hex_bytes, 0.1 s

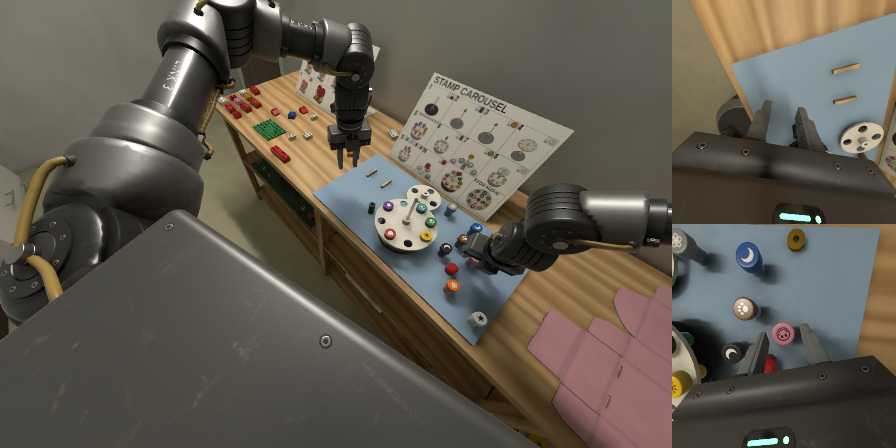R 373 543 255, 20 93 31, 84 0 -54, 44. L 36 463 535, 0 100 0, 98 0 21, 34. Camera 598, 0 83 56, 100 0 0

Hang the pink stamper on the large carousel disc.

8037FD803800800800C4C800800800800800800B15
